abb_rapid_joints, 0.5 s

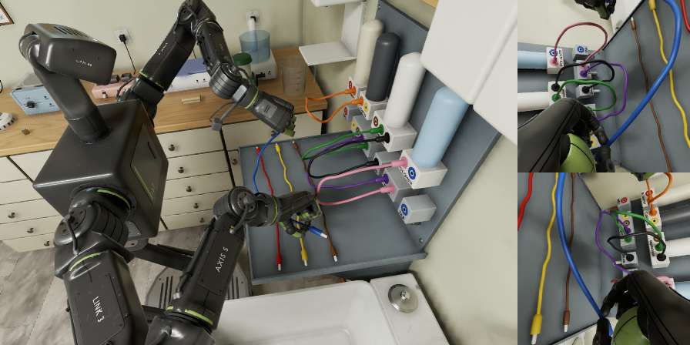R joints 105 65 -99 133 50 -58 20, 473 -200 117, 50 -29 -81, 61 78 10, 0, tips 17 35 107, 20 51 108, 7 45 63, -11 43 55, -22 42 50. L joints 130 30 -110 120 71 -68 30, 472 83 187, 45 46 -77, -62 78 10, 0, tips 17 -35 107, 19 -50 109, 6 -45 63, -10 -43 56, -22 -42 51. Torso joints 405. Base. Camera 363 -544 676, 2 70 -72, 99 -12 -9
T_ROB_R: MoveAbsJ [104.9,64.5,-99.4,133.0,50.3,-58.2,20.0], vmax, fine, tool0;
T_ROB_R: g_MoveTo 0.0;
T_ROB_R: Set_thumb [17.0,35.2,106.6];
T_ROB_R: Set_index [19.6,51.0,108.0];
T_ROB_R: Set_middle [6.8,45.4,62.5];
T_ROB_R: Set_ring [-10.5,43.2,55.5];
T_ROB_R: Set_little [-22.1,42.1,50.5];
T_ROB_L: MoveAbsJ [129.9,30.1,-109.9,120.5,71.0,-67.5,30.3], vmax, fine, tool0;
T_ROB_L: g_MoveTo 0.0;
T_ROB_L: Set_thumb [17.1,-35.4,107.3];
T_ROB_L: Set_index [19.5,-49.9,108.6];
T_ROB_L: Set_middle [6.4,-44.7,62.8];
T_ROB_L: Set_ring [-9.9,-43.3,55.7];
T_ROB_L: Set_little [-22.1,-41.8,50.9];
Set_torso [404.5];
Set_base [0.0,0.0,0.0];

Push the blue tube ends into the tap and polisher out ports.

T_ROB_R: MoveAbsJ [106.0,71.0,-100.4,123.6,79.8,-37.2,-22.7], vmax, fine, tool0;
T_ROB_R: Set_thumb [20.0,54.4,95.6];
T_ROB_R: Set_index [23.5,34.1,95.1];
T_ROB_R: Set_middle [6.8,45.8,62.4];
T_ROB_R: Set_ring [-10.7,43.5,55.3];
T_ROB_R: Set_little [-21.5,41.7,50.7];
T_ROB_L: MoveAbsJ [129.0,28.7,-102.7,108.5,86.6,-57.5,-1.4], vmax, fine, tool0;
T_ROB_L: Set_thumb [20.0,-56.4,93.9];
T_ROB_L: Set_index [23.4,-31.1,93.1];
T_ROB_L: Set_middle [6.4,-44.5,62.9];
T_ROB_L: Set_ring [-10.0,-43.5,55.5];
T_ROB_L: Set_little [-21.7,-41.8,50.9];
Set_base [-0.2,0.1,0.0];
